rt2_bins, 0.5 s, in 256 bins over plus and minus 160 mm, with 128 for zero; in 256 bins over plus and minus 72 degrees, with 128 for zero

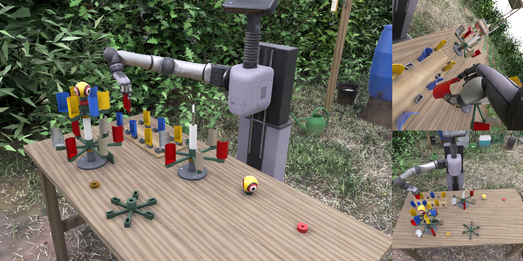R 472 -382 208, 1 -1 -100, 3 100 -1, 24, tips 13 14 104, 13 63 105, 5 37 55, -8 34 50. Base. Camera 1212 907 686, -62 -67 -41, -74 67 2

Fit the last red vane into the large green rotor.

0 110 224 123 128 128 104 226 128 128 128 128 128 128 128 129 125 128 129 127 128 128 128
